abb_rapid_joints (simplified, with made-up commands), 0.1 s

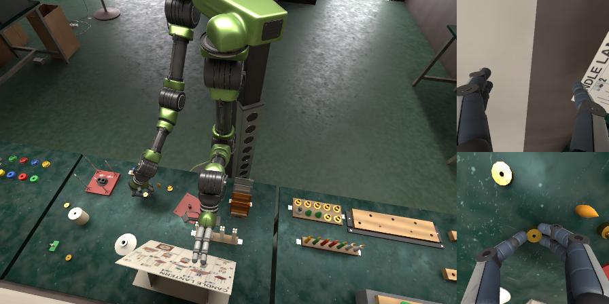R joints -48 29 40 -41 -48 -109, 504 166 25, 0 0 -100, -100 1 0, 16, tips 0 -17 145, 12 16 146, -12 16 146. L joints 60 -5 132 -1 -85 0, 339 664 411, 49 86 -14, -8 -12 -99, 126, tips 0 75 145, 12 -74 147, -12 -74 147. Torso joints 732. Base. Camera 344 823 1176, -25 -52 -81, -92 40 3
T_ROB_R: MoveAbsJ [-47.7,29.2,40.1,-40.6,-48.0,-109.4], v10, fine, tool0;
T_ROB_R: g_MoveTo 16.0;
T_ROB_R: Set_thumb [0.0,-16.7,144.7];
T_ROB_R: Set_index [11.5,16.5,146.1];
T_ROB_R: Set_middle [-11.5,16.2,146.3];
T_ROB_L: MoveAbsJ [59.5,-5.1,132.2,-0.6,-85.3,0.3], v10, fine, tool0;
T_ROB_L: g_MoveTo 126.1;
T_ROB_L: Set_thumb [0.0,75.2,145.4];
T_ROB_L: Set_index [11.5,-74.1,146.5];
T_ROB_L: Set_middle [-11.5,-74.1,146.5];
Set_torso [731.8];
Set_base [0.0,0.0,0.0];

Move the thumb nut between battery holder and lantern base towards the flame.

T_ROB_R: MoveAbsJ [-47.7,29.6,39.1,-40.9,-47.5,-108.9], v40, fine, tool0;
T_ROB_R: g_MoveTo 1.1;
T_ROB_R: Set_thumb [0.0,-9.1,142.1];
T_ROB_R: Set_index [11.5,10.8,144.1];
T_ROB_R: Set_middle [-11.5,10.4,143.9];
